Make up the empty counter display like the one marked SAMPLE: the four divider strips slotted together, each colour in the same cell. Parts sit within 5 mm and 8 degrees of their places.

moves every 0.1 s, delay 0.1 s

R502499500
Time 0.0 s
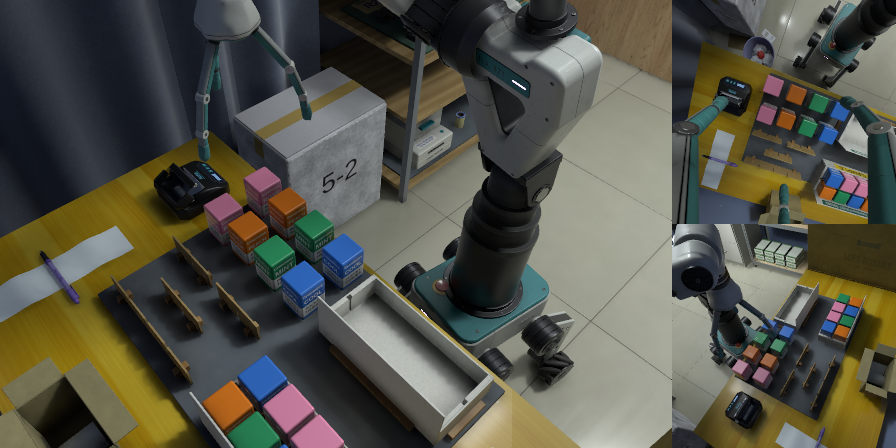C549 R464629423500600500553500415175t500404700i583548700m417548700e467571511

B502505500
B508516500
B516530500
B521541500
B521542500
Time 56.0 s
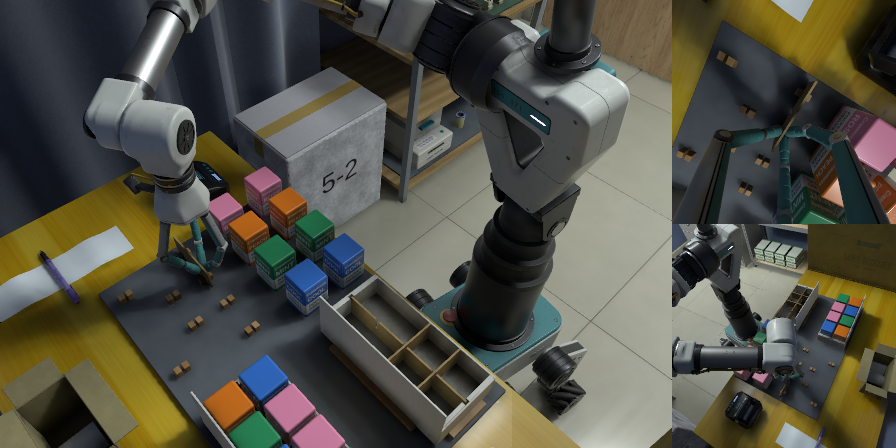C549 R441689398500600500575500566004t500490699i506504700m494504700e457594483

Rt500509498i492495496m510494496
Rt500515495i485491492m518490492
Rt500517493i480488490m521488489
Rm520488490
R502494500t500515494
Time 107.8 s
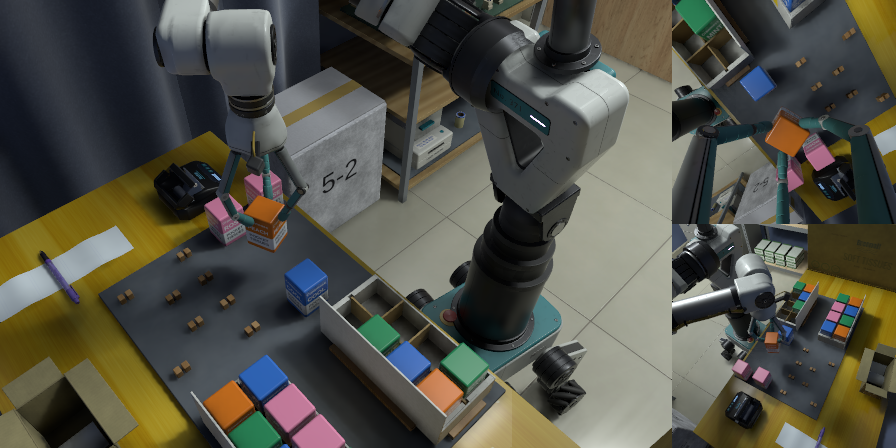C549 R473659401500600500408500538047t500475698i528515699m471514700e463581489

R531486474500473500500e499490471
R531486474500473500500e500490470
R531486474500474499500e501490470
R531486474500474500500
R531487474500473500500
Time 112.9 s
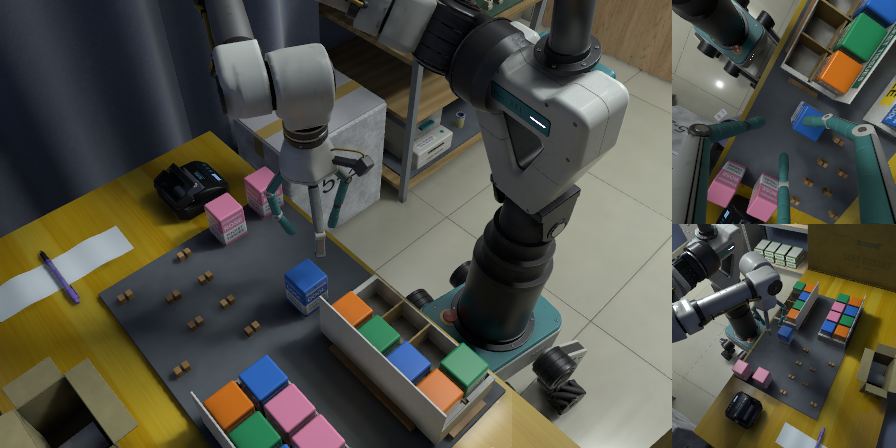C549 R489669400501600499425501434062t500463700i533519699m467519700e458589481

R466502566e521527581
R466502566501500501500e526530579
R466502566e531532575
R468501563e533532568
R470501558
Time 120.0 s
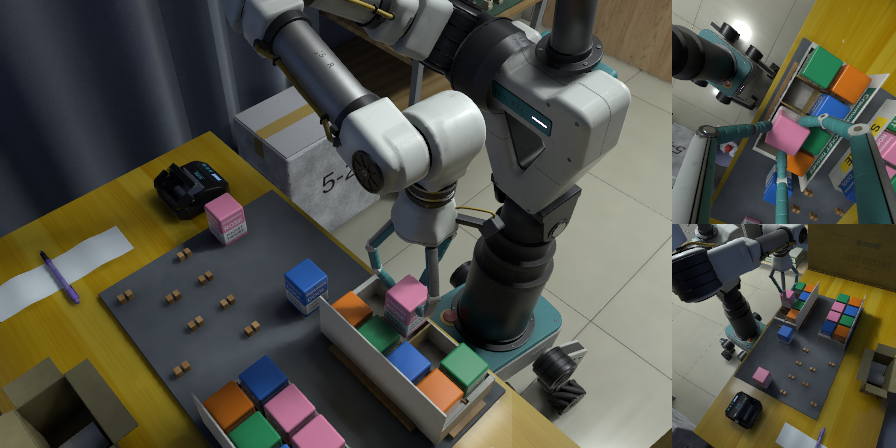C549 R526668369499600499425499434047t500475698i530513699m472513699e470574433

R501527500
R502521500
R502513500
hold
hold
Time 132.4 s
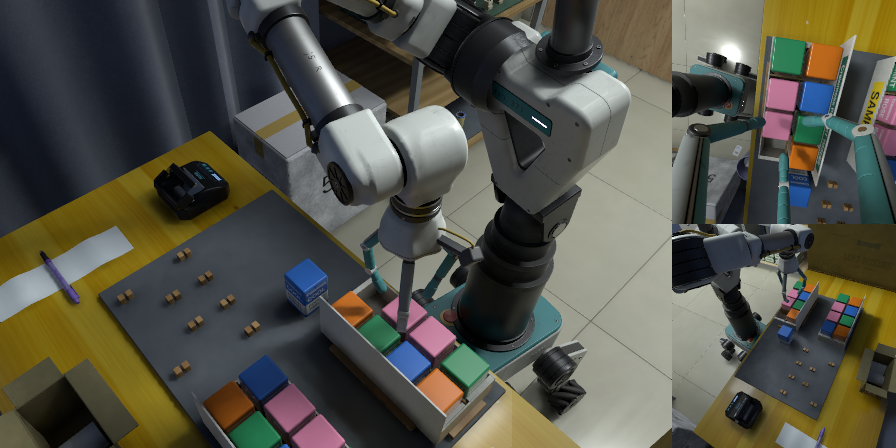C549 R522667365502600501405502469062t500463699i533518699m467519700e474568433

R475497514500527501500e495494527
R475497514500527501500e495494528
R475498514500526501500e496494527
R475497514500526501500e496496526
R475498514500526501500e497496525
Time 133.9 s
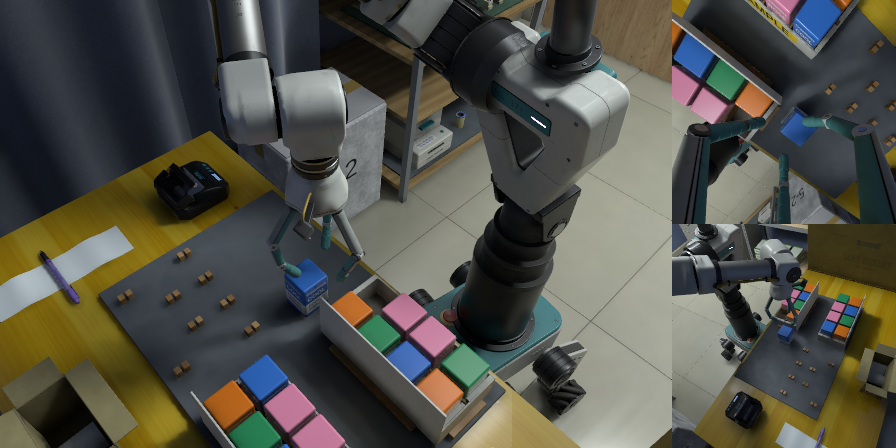C549 R492667382501600500426501567062t500463699i533518699m467519700e469565462

R489511507501509501500
R495507503
hold
R501500500500501500500
hold
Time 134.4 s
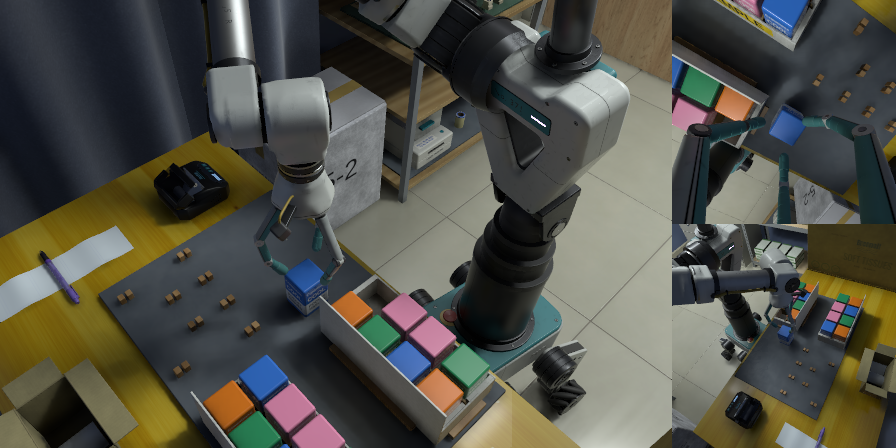C549 R488671384500600500433500575062t500463699i533518699m467519700e468567464

hold
R501505500t500497500i502502500m497502500
R502511499t500496500
R502518499
R502521499
R501519500
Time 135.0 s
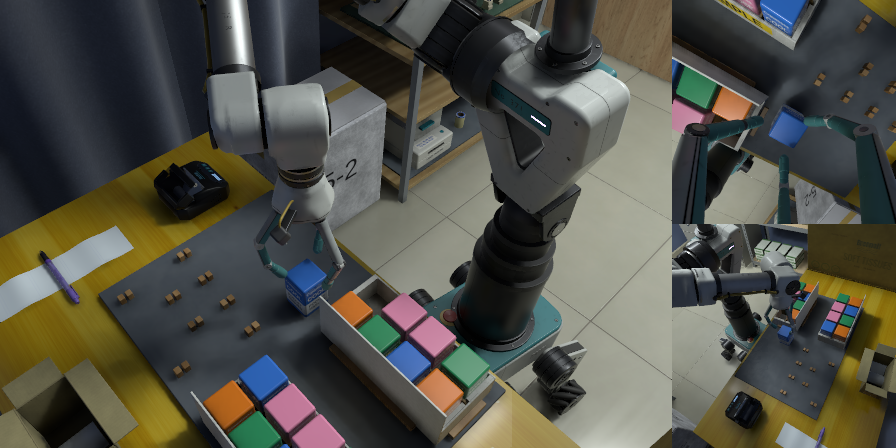C549 R488674384500600500434500575068t500459699i535520699m465520700e467568464

R501516500e492513498
R501510500e493511501
hold
hold
hold
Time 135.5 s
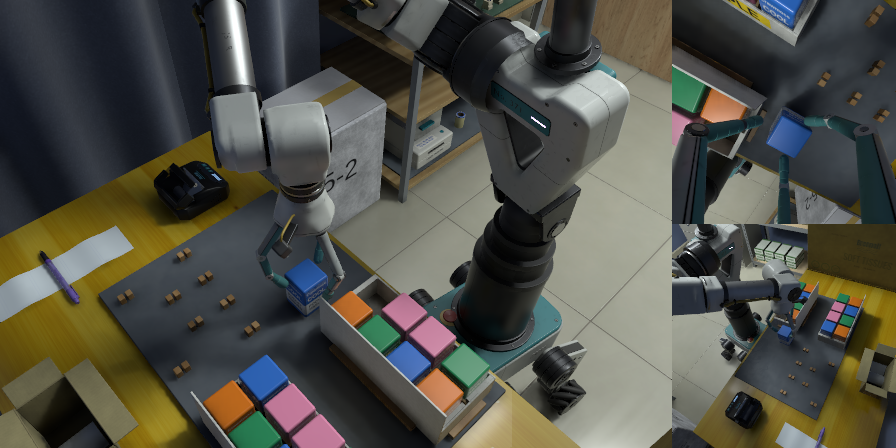C549 R488680384500600500434500575068t500459699i535520699m465520700e465572462

hold
Rt500505500i495498500m505497500
Rt500511500i491495500m510494500
Rt500512500i490494500m510494500
Rt500512500i501500500m500501500
Rt500512500i501502500m499502499
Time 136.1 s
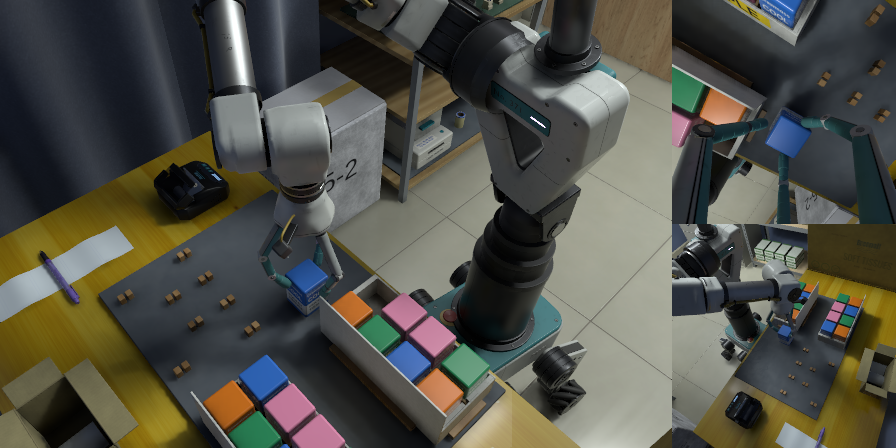C549 R488680384500600500434500575054t500469699i531517700m469517700e465572462

Rt500501500i495498499m506498499
Rt500501499i488494498m512493498
Rt500500498
hold
Rm510497498
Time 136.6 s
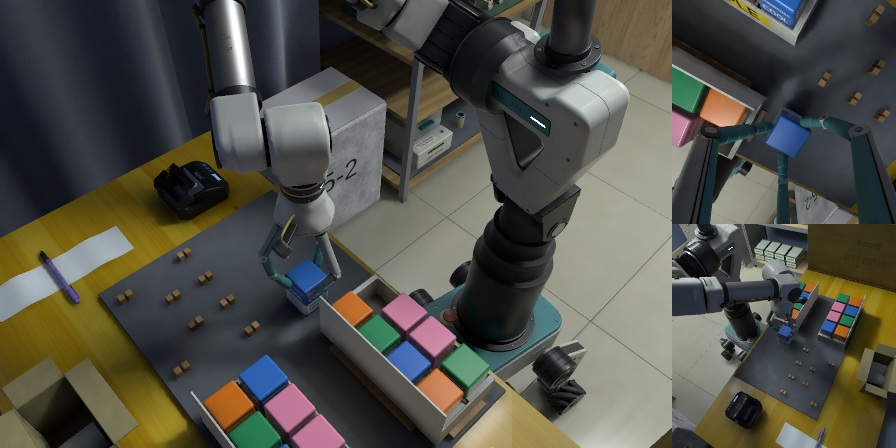C549 R488680384500600500434500575048t500475699i530515699m471515699e465572462

R501494499
R502485499i491497498
R502476499500496500500
R503470499500489500500
R504469500500483500500
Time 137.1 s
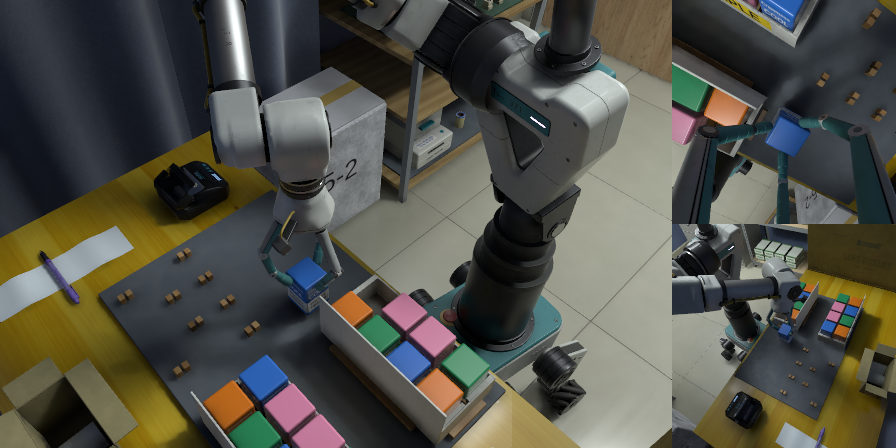C549 R488677384500600500433500574047t500475698i529515699m471515699e465571463

R505471499500478500500t500502500
R506473499500476500500e502497507
R507476499500474500500
R509477499500474500500m508497498
R511478499500474500500i492497498
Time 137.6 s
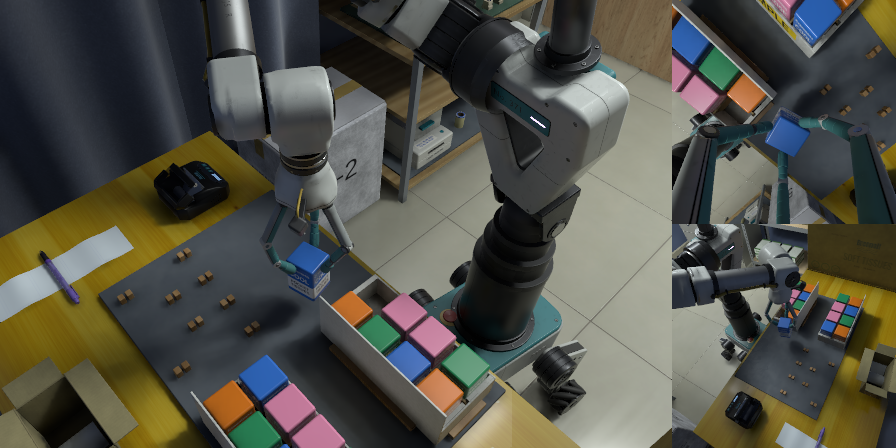C549 R490666384500600500416500554047t500475698i529515699m472514699e466569466

R513479498500475500500
R515481498501475500500
R517483498501474500500e501498496
R519485497500474500500i493497499
R521487497500474500500m508497499
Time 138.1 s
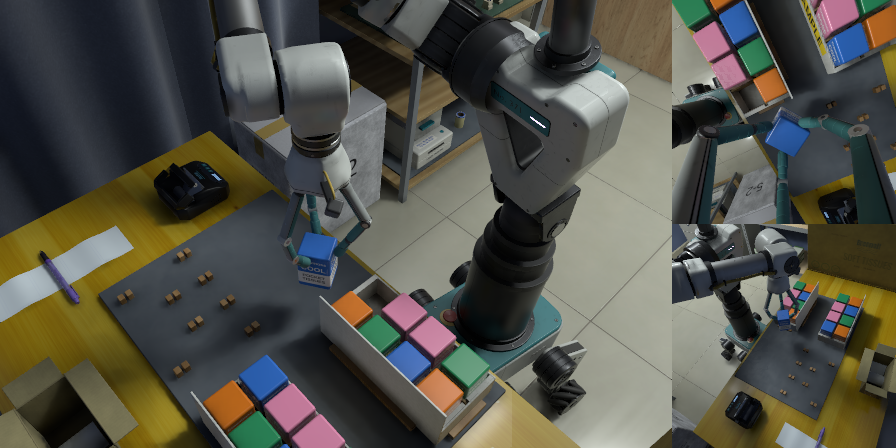C549 R494659383500600501403500522046t500475698i529514699m472514699e466569465

R523489497500475500500i493496499
R523491497500474500500
R524493497500474500500m507496498e500501490
R524494497500474500500i492497498e500501490
R524496497500475500500e500501489
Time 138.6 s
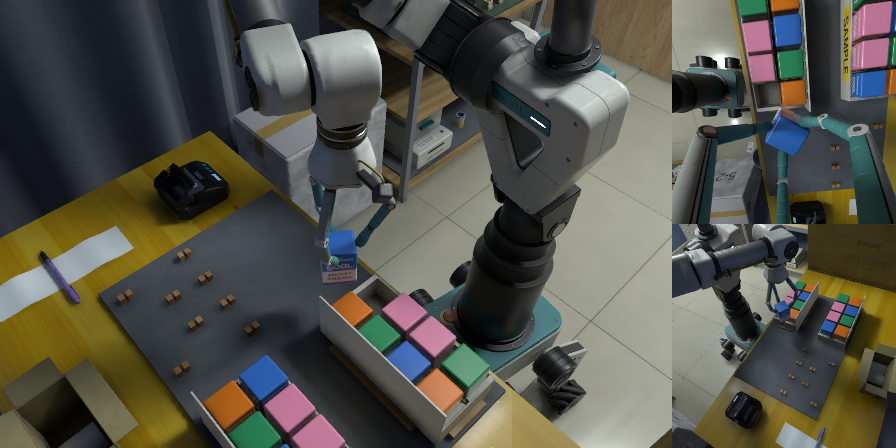C549 R502655382500600500401500488046t500475699i529513699m472514699e467568462

R524497497500475500500e500502488
R524499497500475500500
R524500498500474500500
R524503497500474500500
R522506497500476500500
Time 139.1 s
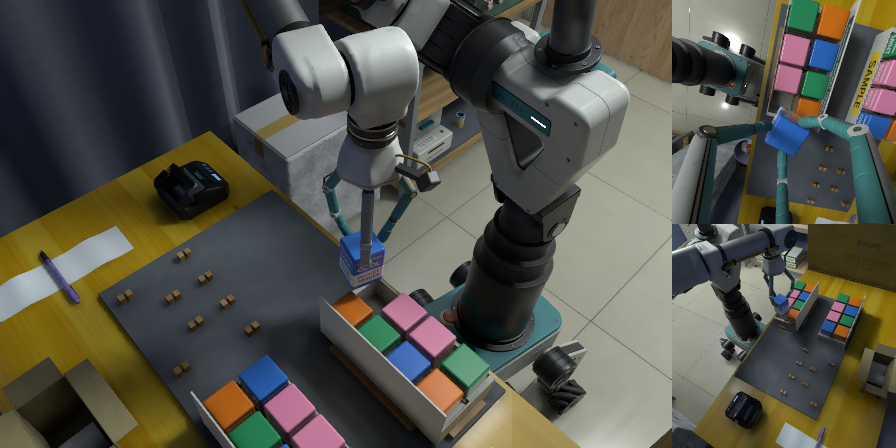C549 R511654381500600500410500456046t500474699i529513699m472513699e467568457

R519511498500481500500
R515512498500486500500
R509509499e498505494
Re499502499
R503501500
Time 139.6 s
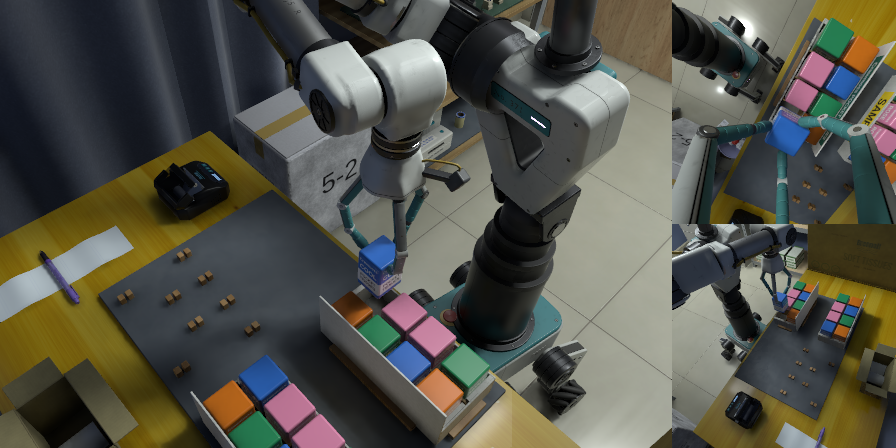C549 R517658380499600500424500435046t500474699i529513699m472513699e467571451

hold
hold
hold
R500503499501500500500
R498507498
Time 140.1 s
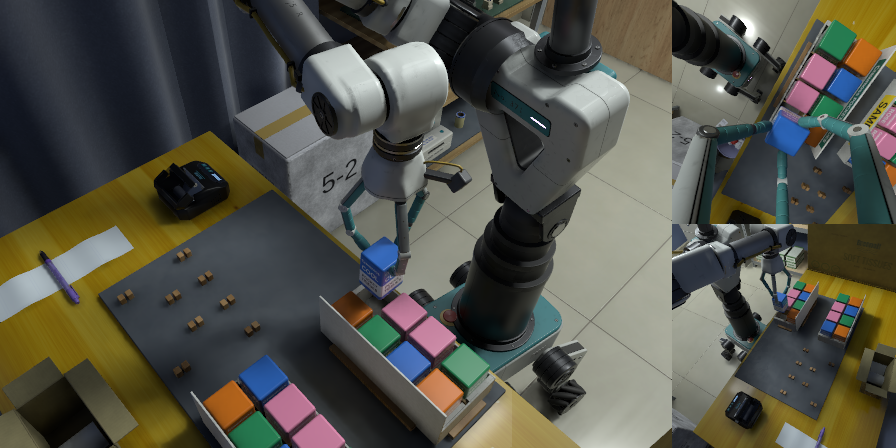C549 R517658380500600500425500434046t500474699i529513699m472513699e467570451

R498514497
R499520498i493496498
R500527499
R501531500e494513493
R501531500e495513492
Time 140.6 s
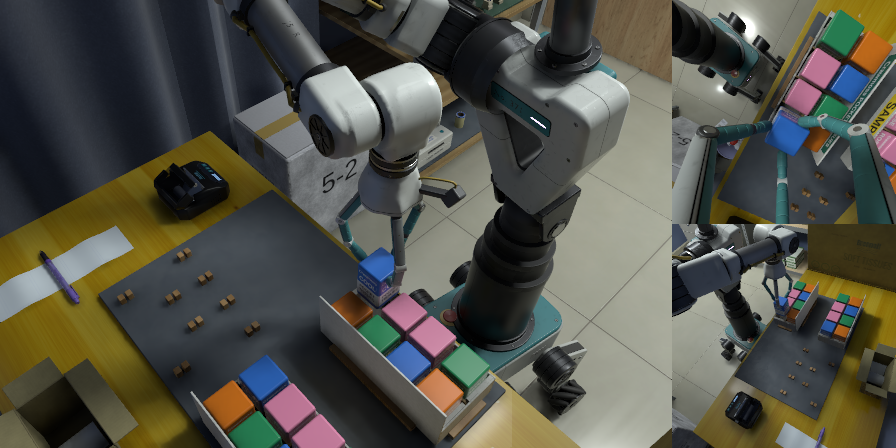C549 R516665380500600501425501434046t500474699i529513699m472513699e466573449

R502529500i493497499m506496499e494512494
R502524500500500500500e495512494
R502518500e496509496
R501511500
hold
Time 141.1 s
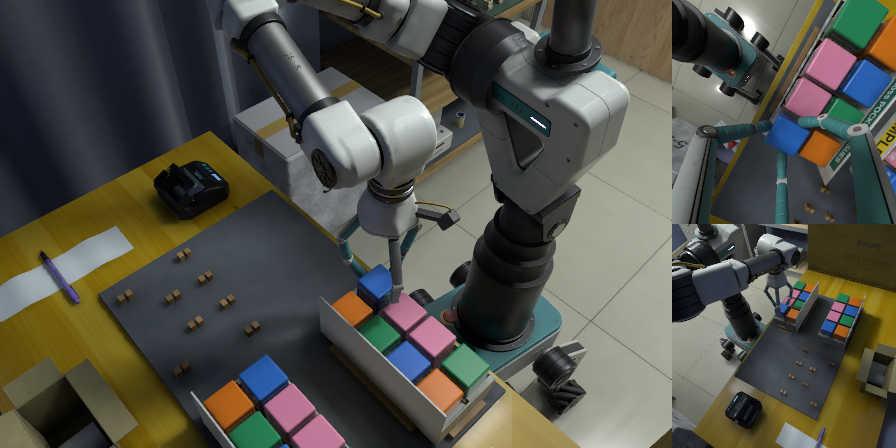C549 R516676380500600501425501434047t500474699i529513699m471513699e464577445

hold
hold
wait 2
Rt500502499i497498499m504498499
R502498500t500499500i499500500m500500501
R502496500i501501500m499501500
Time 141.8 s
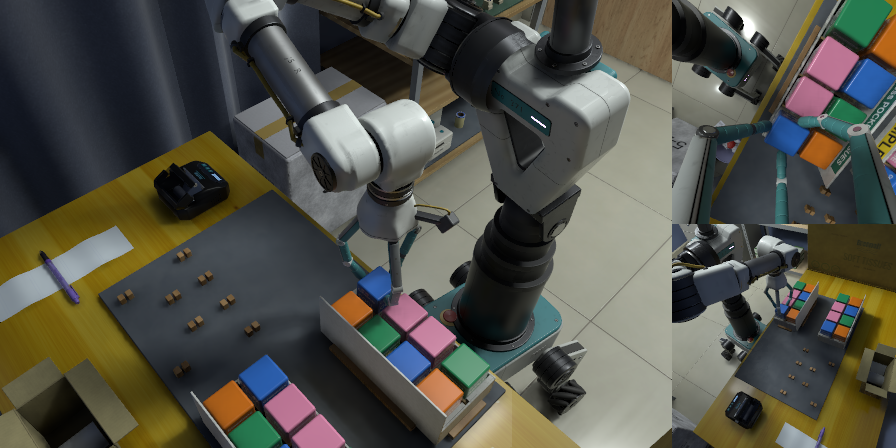C549 R516677380500600501425501434047t500474698i529513699m471512699e464578445

R503494500t500498500i501501500m499501500
R502490500t500498500i502501500m499501499
R501483499t500497500i502501500m498501500
R501471500t500492501i504504500m496504500
R504458501i502504500m498504500
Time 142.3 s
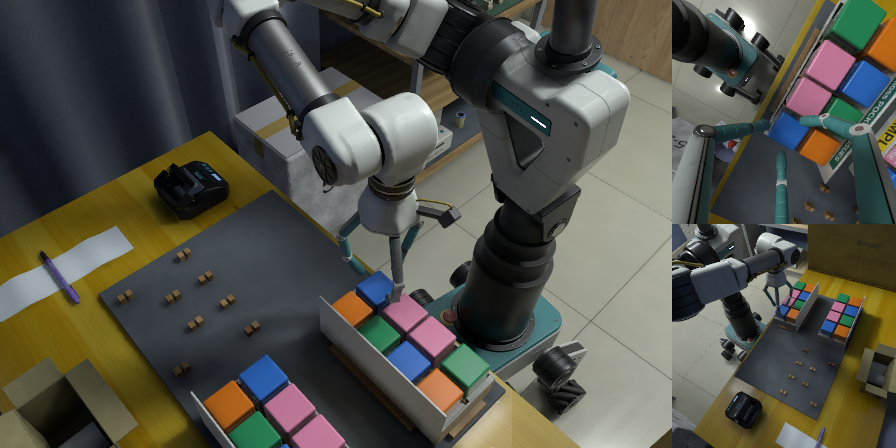C549 R517673380500600501425501434054t500470699i532515699m468514699e464577446

R509447507t500494500i500503500m500503500e509479518
R515441511t500498500m501502500e512474520
R520443516t500499500m501501500e513474521
R523449519e512477520
R521460518e510483516
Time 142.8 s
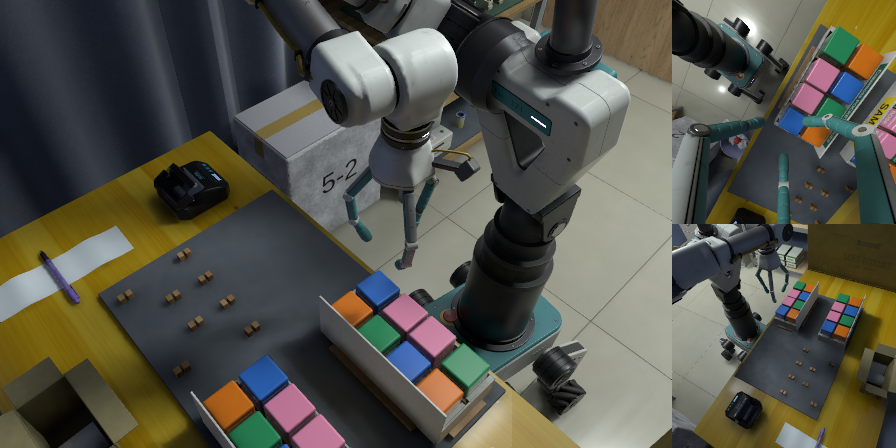C549 R521654383500600501425500434062t500463699i533518699m467519699e468568452

R517470514e508487512
R512481509
hold
hold
hold
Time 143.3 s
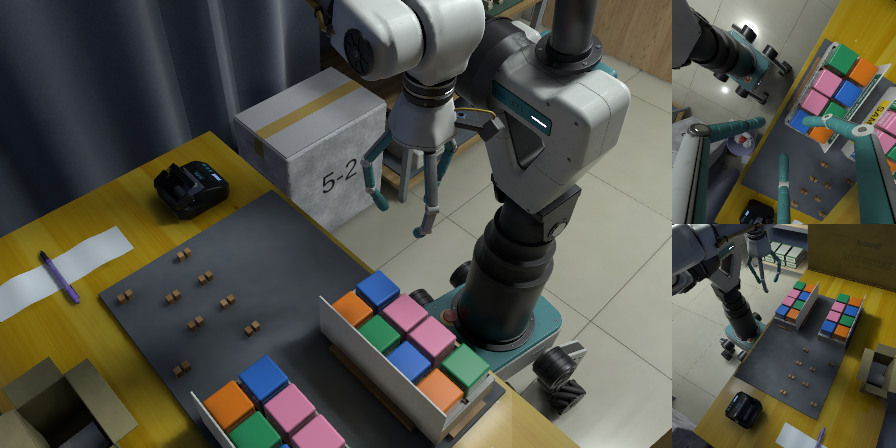C549 R526644388500600501425500434062t500463699i533518699m467519699e471563456

hold
hold
hold
hold
hold
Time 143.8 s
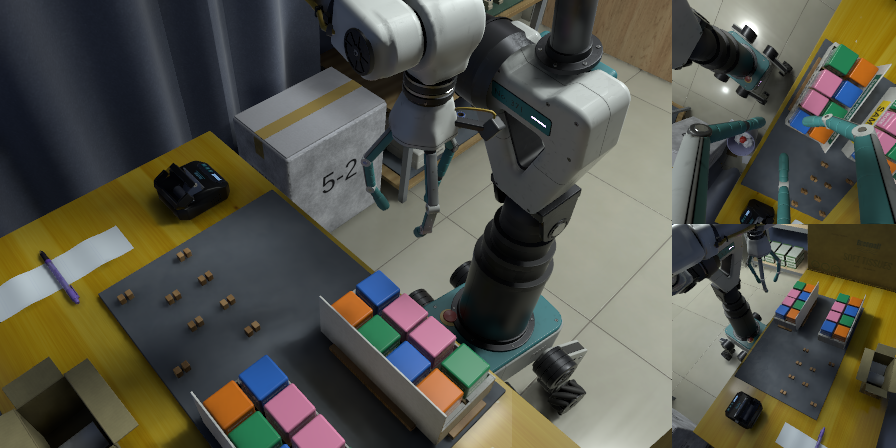C549 R526644388500600501425501434062t500463699i533518699m467519699e471563456

hold
hold
hold
hold
hold
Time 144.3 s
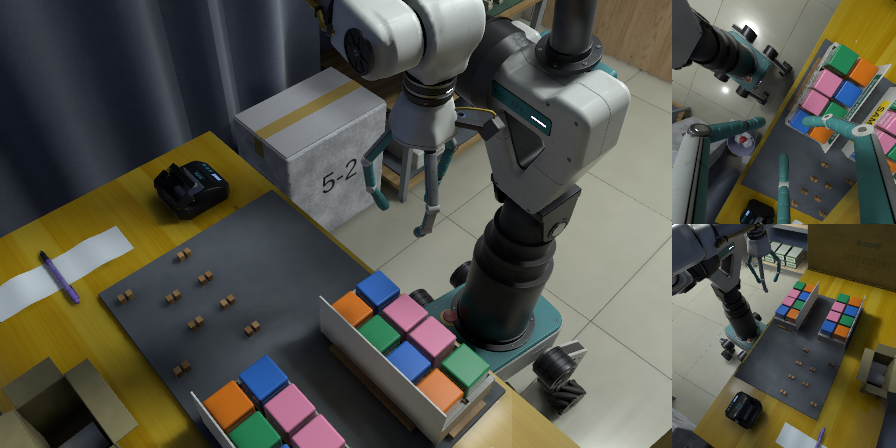C549 R526644388500600501425501434062t500463699i533518699m467519699e471563456

done
